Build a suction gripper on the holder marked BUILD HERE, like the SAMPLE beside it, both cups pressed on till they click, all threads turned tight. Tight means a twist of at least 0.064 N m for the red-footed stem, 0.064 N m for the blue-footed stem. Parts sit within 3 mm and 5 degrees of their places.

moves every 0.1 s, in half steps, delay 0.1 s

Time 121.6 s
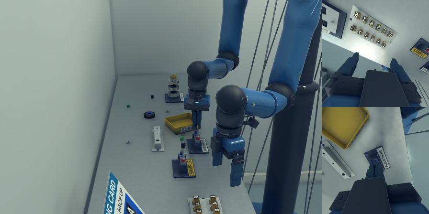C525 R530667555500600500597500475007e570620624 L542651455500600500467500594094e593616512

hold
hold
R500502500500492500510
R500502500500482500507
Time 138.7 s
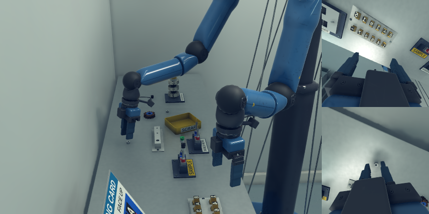C525 R460677557486599491444500583032e534605607 L542651455500600500467500594094e593616512

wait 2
R502516500
R502530500
R502532502
R502526502
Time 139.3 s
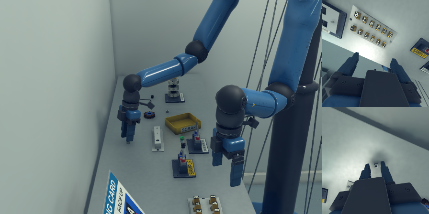C525 R460681557486599491444500583032e533604606 L542651455500600500467500594094e593616512

R500516500
hold
hold
hold
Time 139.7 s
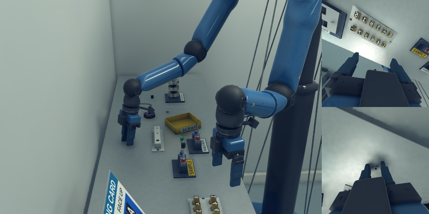C525 R460685557486599490444500583032e532603606 L541651455500600500467500594094e593616512

hold
R500500500500500500468
hold
hold
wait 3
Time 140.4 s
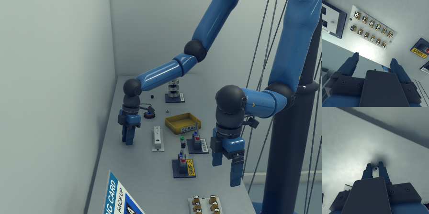C525 R460685557486599490444500583015e532603606 L541651455500600500467500594094e593616512

hold
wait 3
R504484500
R512468501500498500500
R536456499500492500500
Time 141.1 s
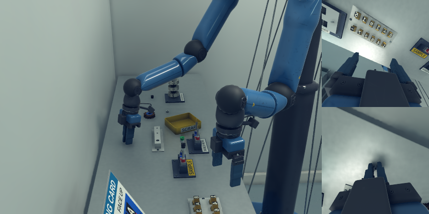C525 R461683557486599491444500583014e533604606 L541651455500600500467500594094e593616512

R565452498500486500500
R583450498500484500500
R591452497500482500500
R593456496500482498500
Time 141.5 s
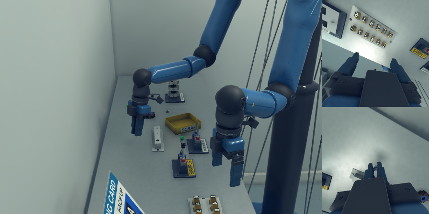C525 R470675557486598489438500579014e545611611 L541651455500600500467500594094e593616512

R593458496500482498500
R593460496500482498500
R595462496500482498500
R595462496500482500500
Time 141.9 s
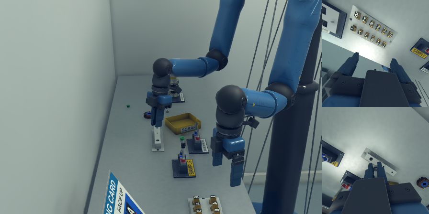C525 R493664556488598487427500569014e558617618 L542651455500600500467500594094e593616512

R597464498500482500500
R597468498500482498500
R591472497500484498500
R579480496500486498500
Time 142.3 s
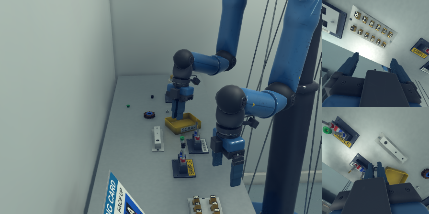C525 R514656555490598486419500558014e568619624 L542651455500600500467500594094e593616512

R565488496500488498500
R547498498500492500500
R528504500500496500500
R514504500
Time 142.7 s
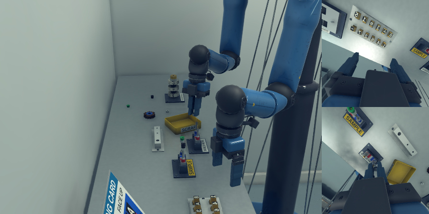C525 R528653555491598485414500551014e572620628 L542651455500600500467500594094e593616512

R506502499500498500500
hold
hold
hold
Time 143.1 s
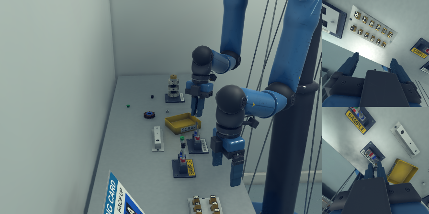C525 R530654555491599485413500550014e573620629 L541651455500600500467500594094e593616512

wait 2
R498508500
R498518498
R500522498
R500520500
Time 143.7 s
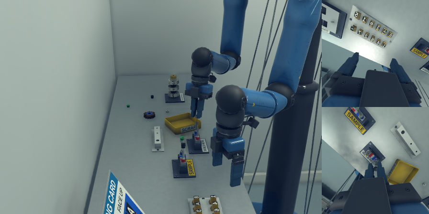C525 R530656554491599485413500550014e573620629 L542651455500600500467500594094e593616512

R500518500
R500516500
R500510500
hold
